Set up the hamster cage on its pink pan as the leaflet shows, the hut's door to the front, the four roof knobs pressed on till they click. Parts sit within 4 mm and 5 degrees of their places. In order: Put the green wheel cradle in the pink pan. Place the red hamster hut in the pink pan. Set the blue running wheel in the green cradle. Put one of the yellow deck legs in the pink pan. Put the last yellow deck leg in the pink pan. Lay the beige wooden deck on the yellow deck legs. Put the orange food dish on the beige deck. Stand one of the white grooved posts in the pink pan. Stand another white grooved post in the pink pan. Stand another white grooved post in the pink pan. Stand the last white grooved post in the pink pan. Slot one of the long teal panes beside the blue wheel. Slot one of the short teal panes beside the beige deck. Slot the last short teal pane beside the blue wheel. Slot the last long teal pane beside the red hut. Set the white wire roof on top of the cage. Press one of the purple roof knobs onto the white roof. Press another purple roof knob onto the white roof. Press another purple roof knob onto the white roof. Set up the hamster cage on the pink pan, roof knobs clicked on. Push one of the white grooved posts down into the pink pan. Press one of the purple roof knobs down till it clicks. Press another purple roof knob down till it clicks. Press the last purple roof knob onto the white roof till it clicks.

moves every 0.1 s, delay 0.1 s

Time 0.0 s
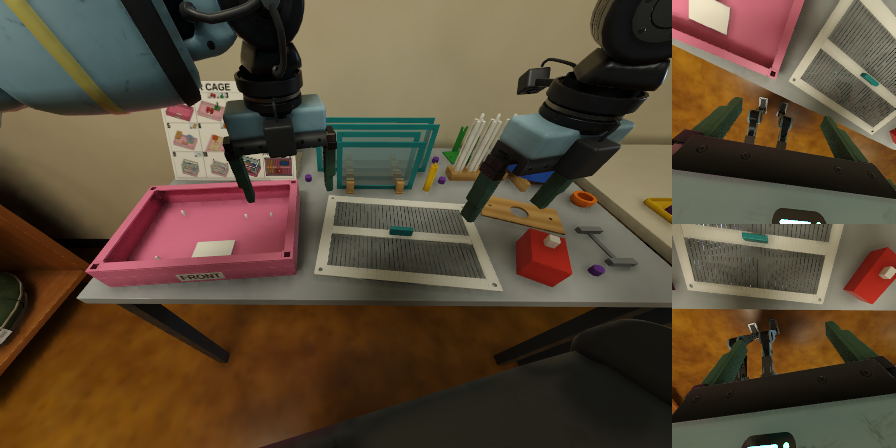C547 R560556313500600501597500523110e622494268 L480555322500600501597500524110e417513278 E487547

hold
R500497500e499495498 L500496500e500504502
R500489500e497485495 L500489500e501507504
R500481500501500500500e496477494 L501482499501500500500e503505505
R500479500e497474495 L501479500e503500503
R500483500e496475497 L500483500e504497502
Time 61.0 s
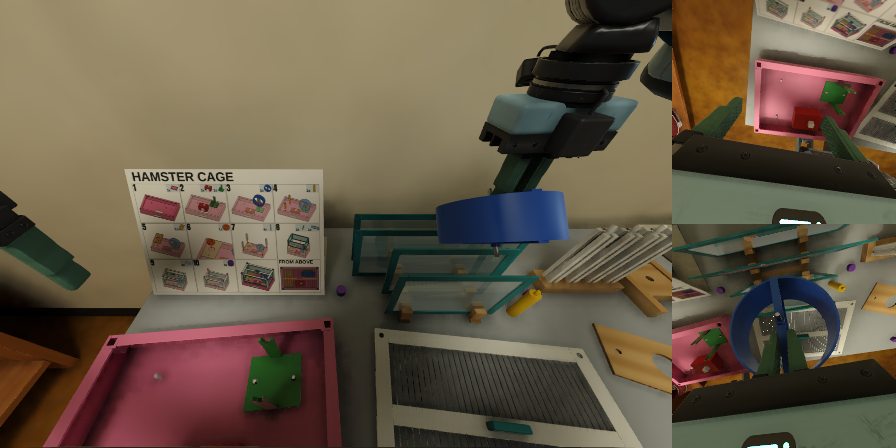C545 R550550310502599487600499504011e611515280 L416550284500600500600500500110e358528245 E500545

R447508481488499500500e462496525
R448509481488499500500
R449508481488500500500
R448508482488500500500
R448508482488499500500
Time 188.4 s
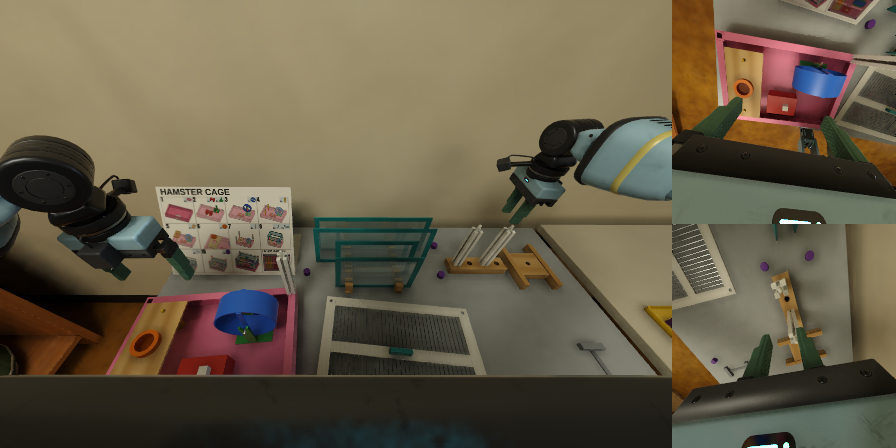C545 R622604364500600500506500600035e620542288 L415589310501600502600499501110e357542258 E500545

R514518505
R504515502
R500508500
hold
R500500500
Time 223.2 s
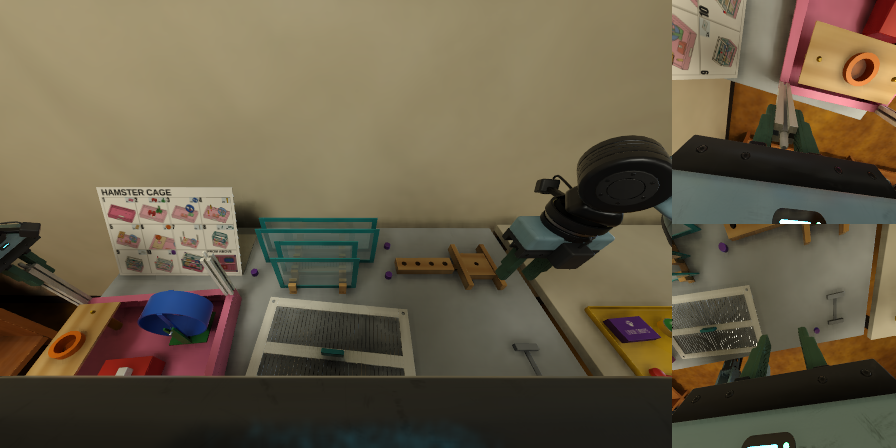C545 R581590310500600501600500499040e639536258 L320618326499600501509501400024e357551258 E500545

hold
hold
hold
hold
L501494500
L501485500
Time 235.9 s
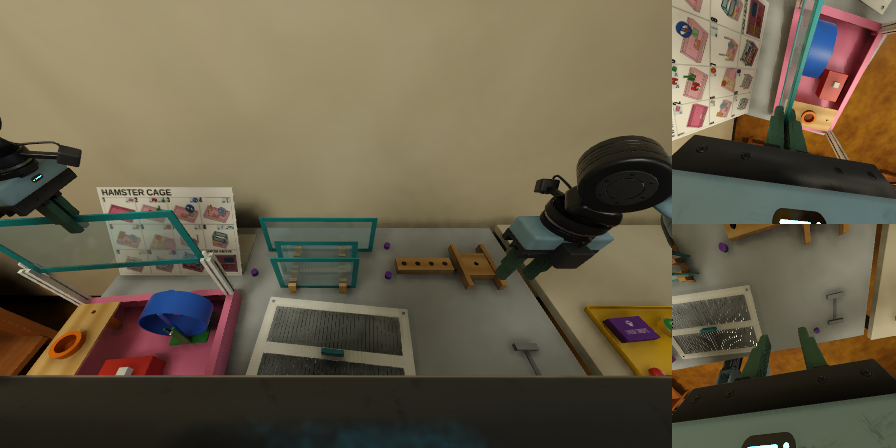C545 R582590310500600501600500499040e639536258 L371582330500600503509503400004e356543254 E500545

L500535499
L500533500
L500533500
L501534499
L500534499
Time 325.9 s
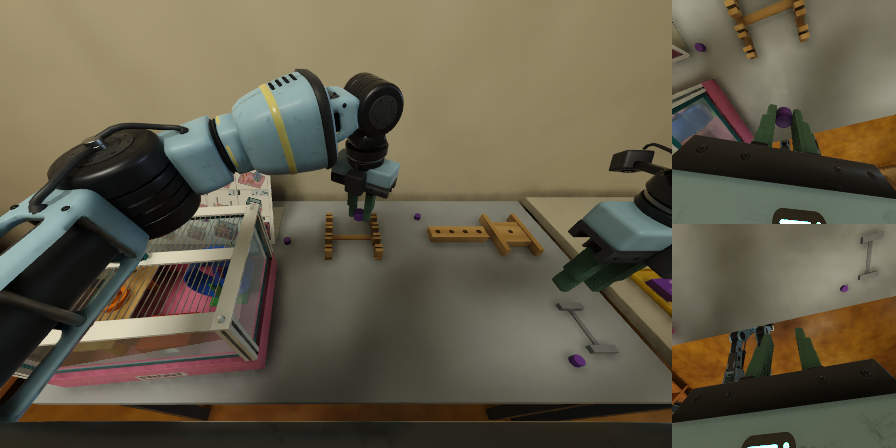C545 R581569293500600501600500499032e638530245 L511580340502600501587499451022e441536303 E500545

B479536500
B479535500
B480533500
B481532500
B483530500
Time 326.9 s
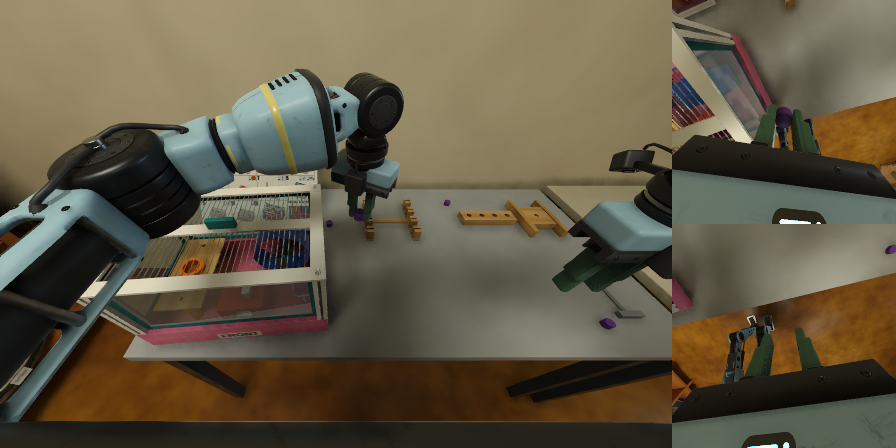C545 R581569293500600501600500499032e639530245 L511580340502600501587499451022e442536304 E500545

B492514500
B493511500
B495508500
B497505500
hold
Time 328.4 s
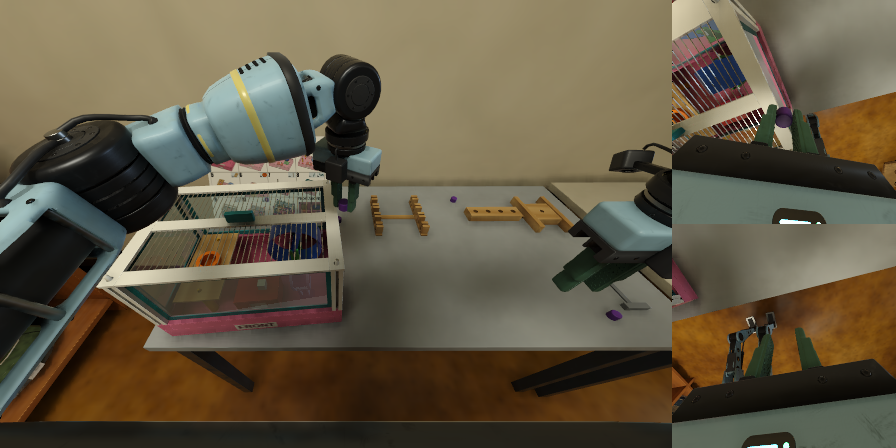C545 R581569293500600501600500499032e640530246 L498575343502600502588499452022e429535304 E500545

L449499513499499501500e463499495
L450499513500499501500e464500493
L449499513e467501493
L449498513500499500500e468501491
L449499513500498500500e471501491
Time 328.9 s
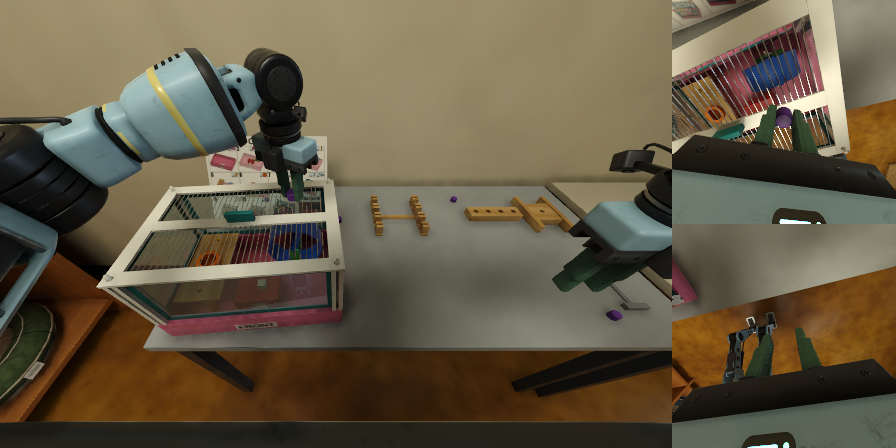C545 R581569293500600501600500499032e640529246 L470574351501600501588499453022e410535300 E500545

L450499513e473500490
L450499513
L449498513500499500500
L449499513
L450499513500499501500
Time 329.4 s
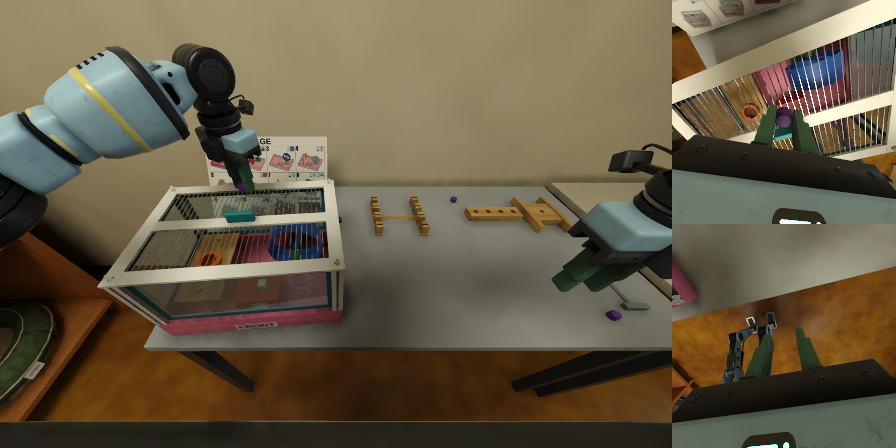C545 R581569293500600501600500499032e640530246 L441573358501600501589499455022e397536295 E500545

L450498514500498501500
L450498514e489496492
L450498513e492495495
L449498514501499500500e495496496
L449499514
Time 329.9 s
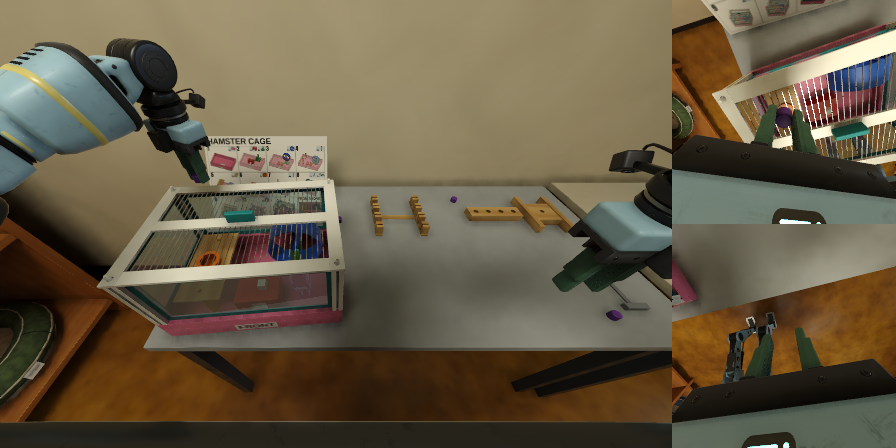C545 R581569293500600501600500499032e640529246 L413572365501600501590500457022e392534292 E500545

L452500513
L464509510500499501500
L478516507
L490518503
L497515501
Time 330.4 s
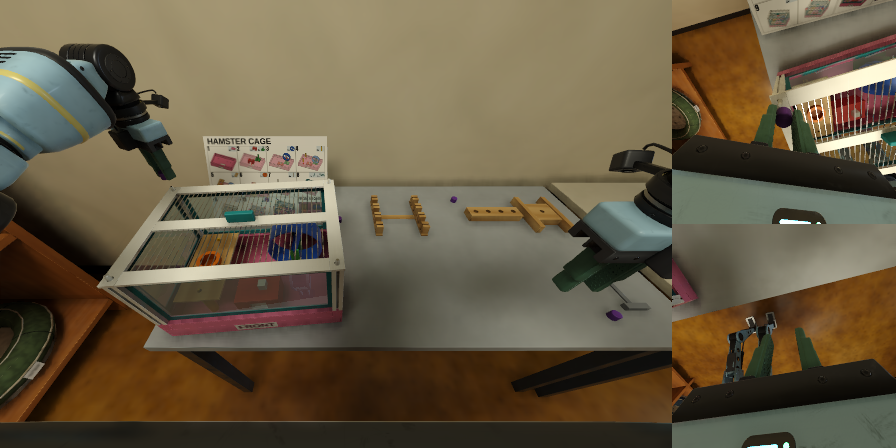C545 R581569293500600500600500499032e640530246 L394577370500600501591500458022e394536293 E500545

L500509500
hold
hold
hold
L500501500
L500504500
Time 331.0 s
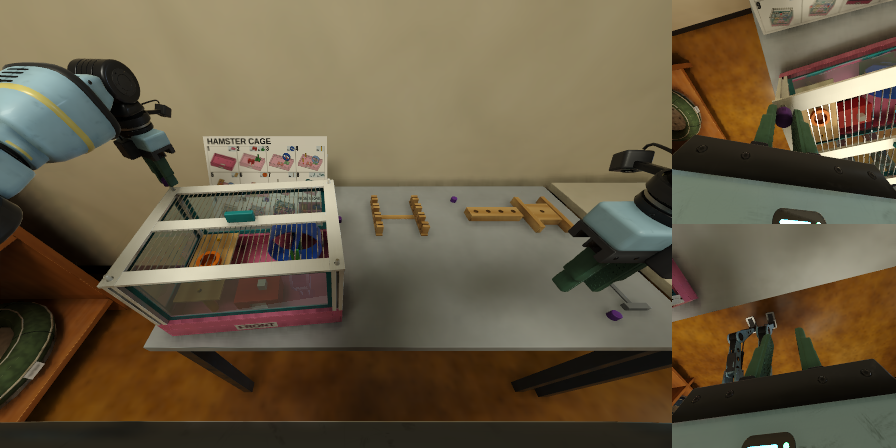C545 R581569293500600501600500499032e640530246 L394580370500600501591500458022e393537293 E500545

L501505500
L501506500
L500506500
L500506499
L500505500
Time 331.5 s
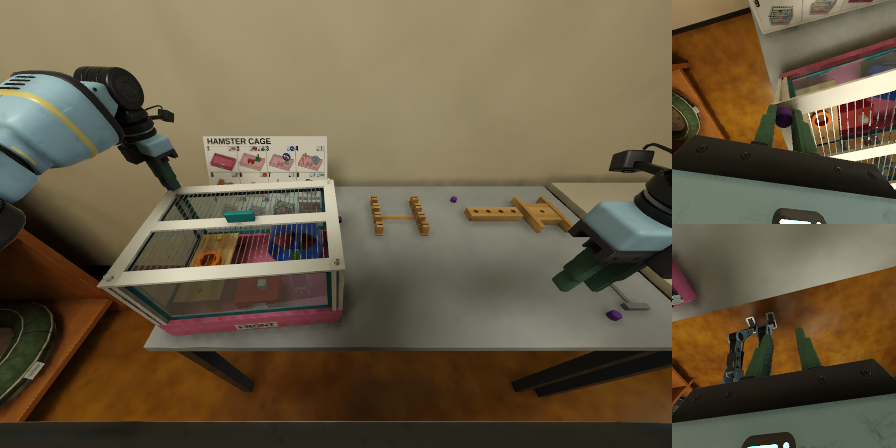C545 R581569293500600501600500499032e640530246 L394583370500600501591500458022e393539293 E500545

L500505500
L500505500
hold
L500500500
hold
hold
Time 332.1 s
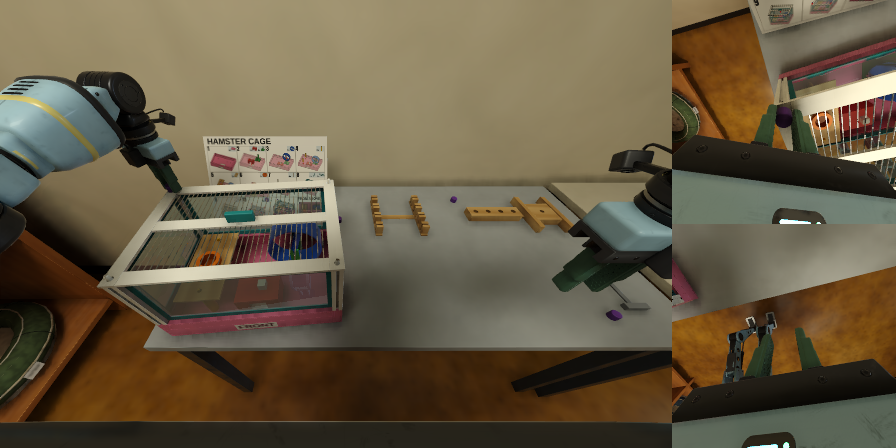C545 R581569293500600501600500499032e640530246 L394584370500600501591500458022e392539293 E500545

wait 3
L500503500
L500507500
L500509500
L500512500
hold
hold
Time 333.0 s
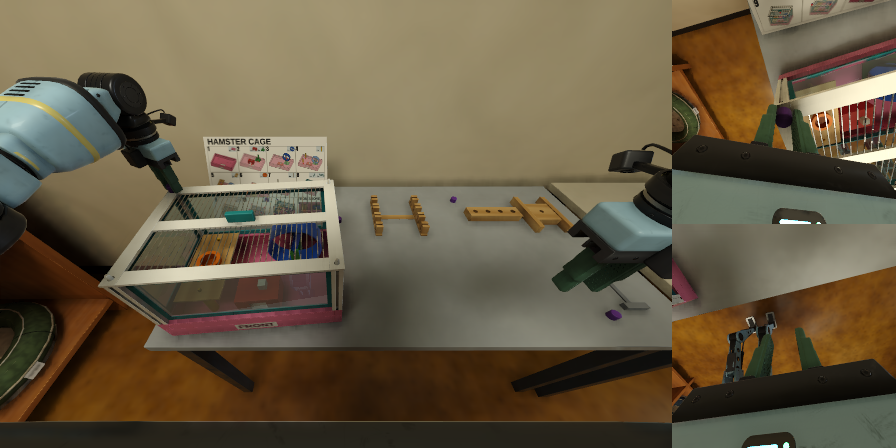C545 R581569293500600501600500499032e640530246 L394585371500600502591501458022e392540293 E500545

L499507500
L499503500
L499501500
L500500500
L500500500
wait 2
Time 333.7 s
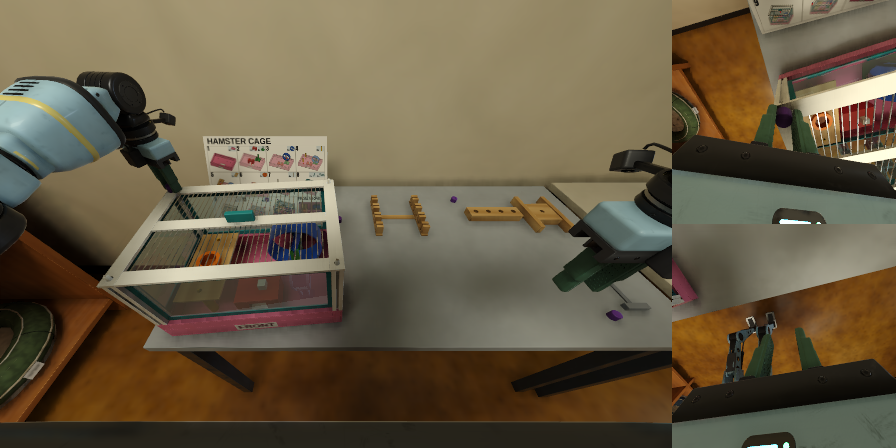C545 R581569293500600501600500499032e640529246 L394585370500600502591500458022e392540293 E500545

R509505502500500500518 L500500500500500500516
R519512504 L500498500
R531519506 L500490500
R540524508 L501479499
R545526509 L503468491500498500500
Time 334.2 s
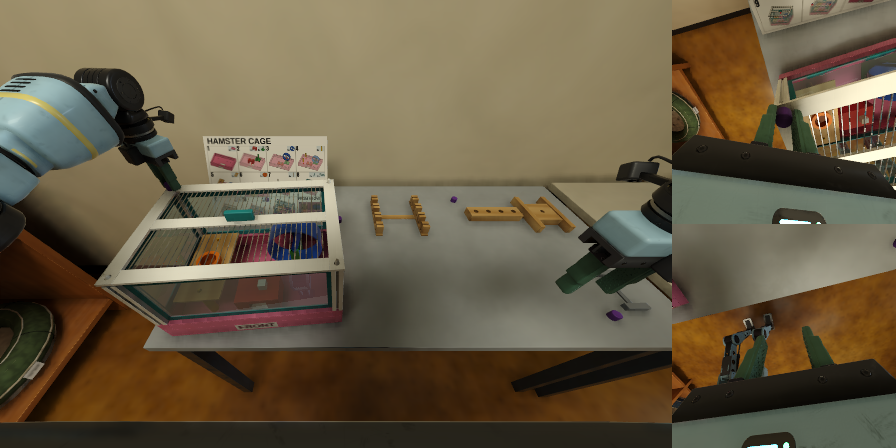C545 R594577295500600500600500499050e643537238 L394581370500600502591500458022e393538292 E500545

R545526509 L505465482500497500500
R540524508 L507476471500495499500
R536522508 L509493464499494499500e467501476
R536522509 L510501459499494500500e466504471
R540524510 L513500454499493500500e468505469
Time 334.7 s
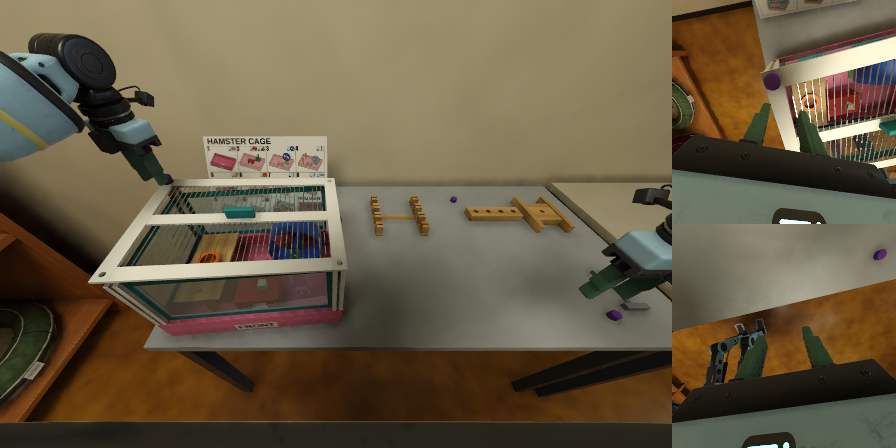C545 R616590300500600500600500499050e645543229 L398570354500600503594501466038e378536281 E500545

R544527510 L515499449499492499500e470505468
R546528510 L515500447499491499500
R546528510 L515500447499491500500
R546527511501500500500 L515499447499491500500
R546528511 L515500447499492499500
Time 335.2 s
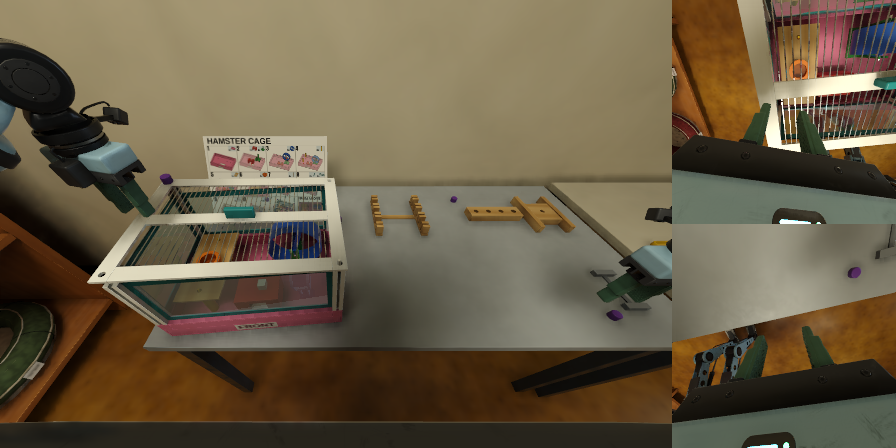C545 R641605305500600500600500499050e645545228 L406569326500600503598501482038e364538264 E500545

R546528511 L515500448499492499500
R545527511 L515499448499492499500
R546528511e496496525 L514499449498492499500e488497476
R545528511e495496532 L513499455498492499500
R544526512 L510499466499494499500
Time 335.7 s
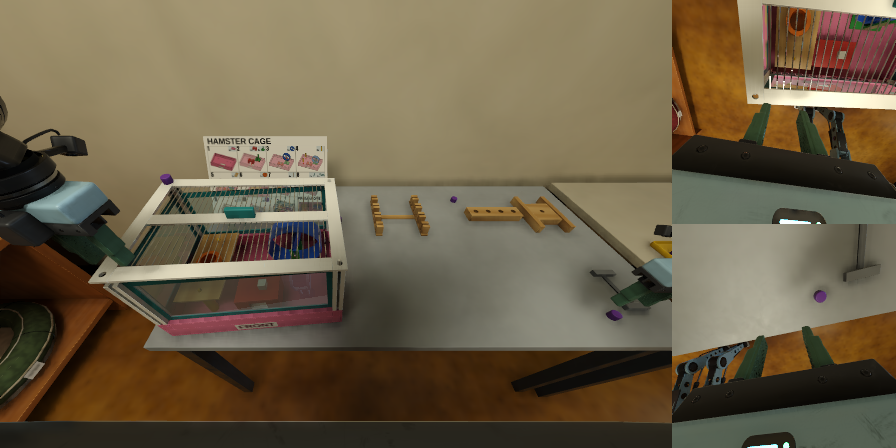C545 R667620310500600500600500500050e643544241 L414569300500600503600500497038e358538251 E500545

R540526511 L507500478499496500500
R531528509 L504500489
R522529507
R511524504
R503517502
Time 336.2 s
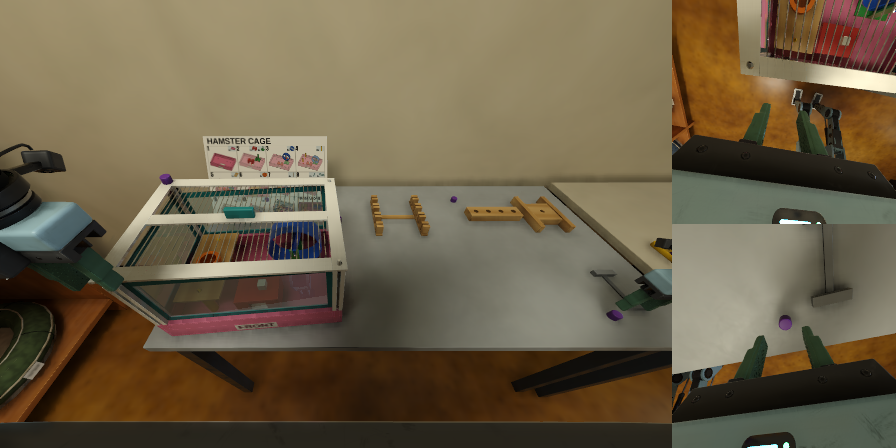C545 R682634313501600500600499500050e636551257 L416568293500600502600500501038e357538248 E500545

R500509500
hold
hold
R500502501
R499511501
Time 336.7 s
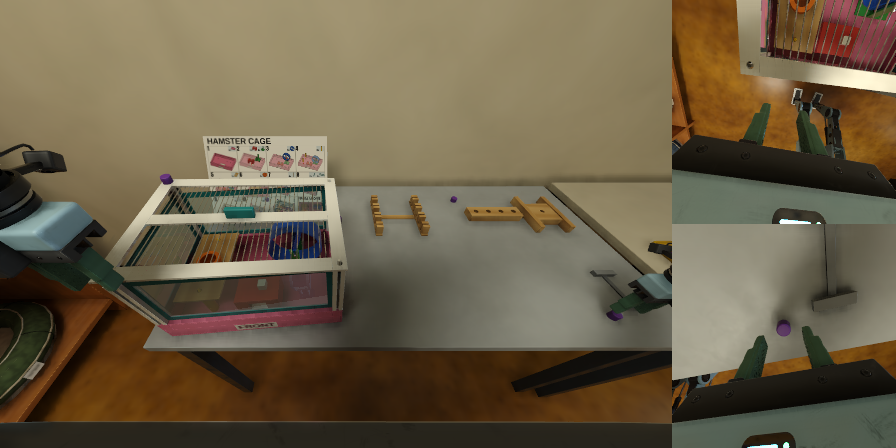C545 R682637313501600500600499500050e636553258 L416569293500600502600500501038e357538249 E500545

R499521502
R500523501 L500500500
R500519500
R500511500
hold
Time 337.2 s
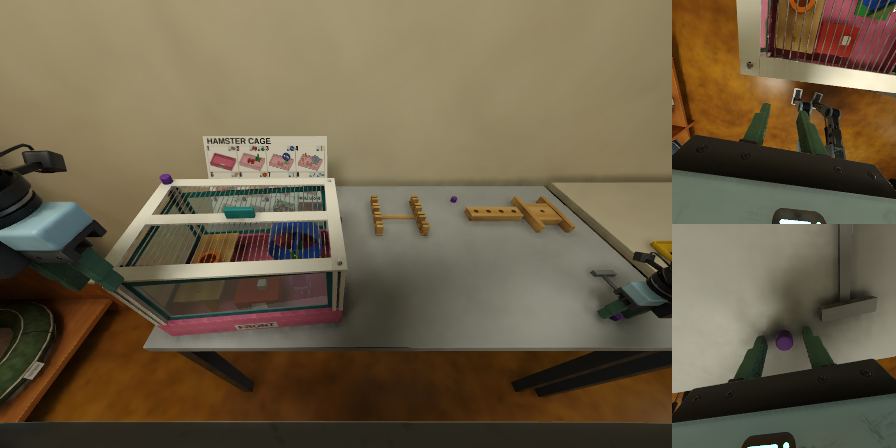C545 R682646314501600500600499500050e632560263 L416569293500600502600500501038e357538249 E500545

R500500500
R500500500500500500460
R500500500500500500460
R500500500500500500460
R500500499500500500469
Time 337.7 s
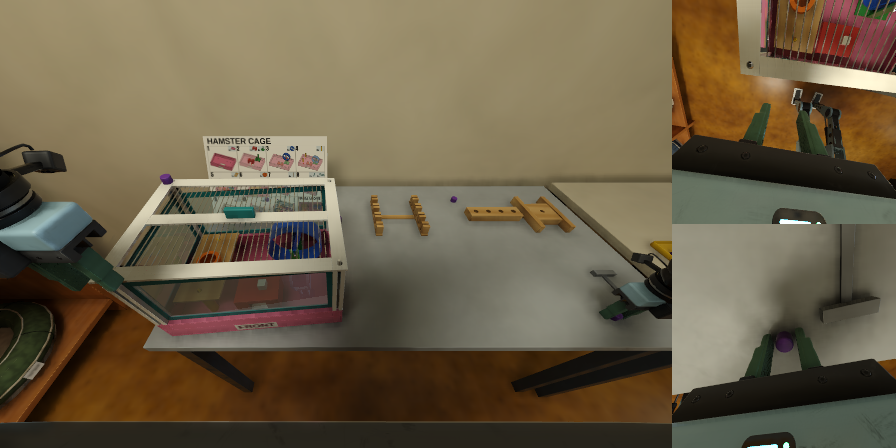C545 R682646314501600500600499500023e632560263 L416569293500600502600500501038e357538249 E500545

hold
R500500500
hold
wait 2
R500490501
R497480501
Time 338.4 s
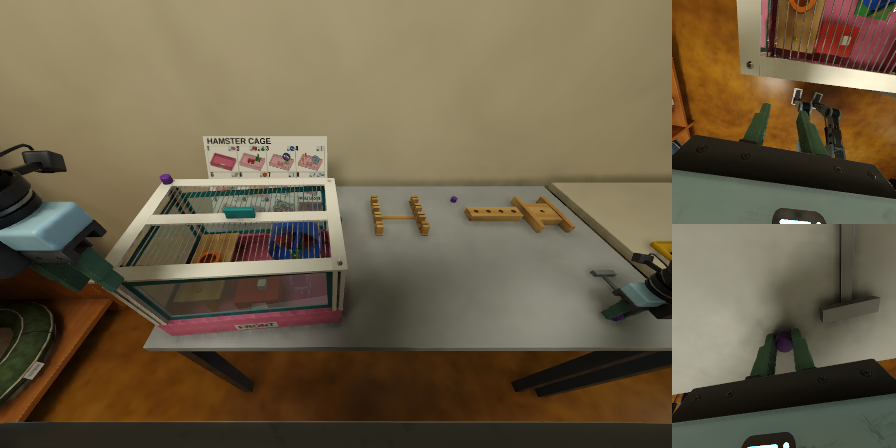C545 R682646314501600500600499500022e633559262 L416569293500600502600500501038e357538249 E500545

R488477500
R477479499
R469479499
R460480500499499501500
R452481500
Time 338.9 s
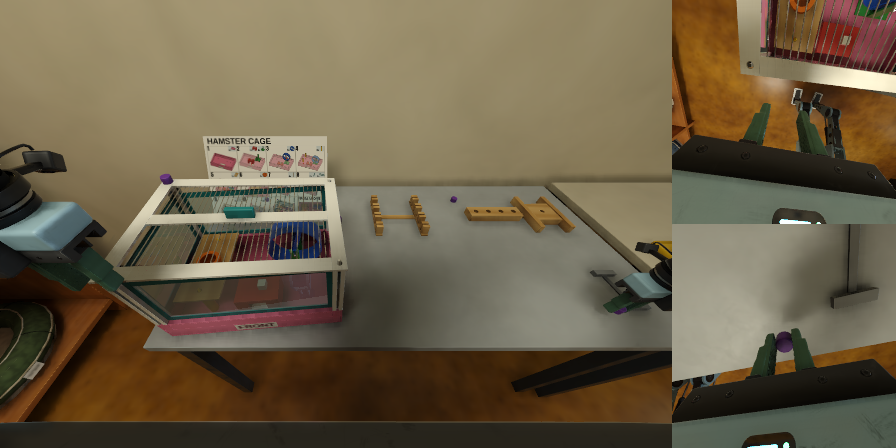C545 R671634314501600501600499500022e640547249 L416569293500600502600500501038e357538249 E500545

R449481500500499501500
R449481499
R448481499500499500500
R448482500
R449482500499499501500e500495501
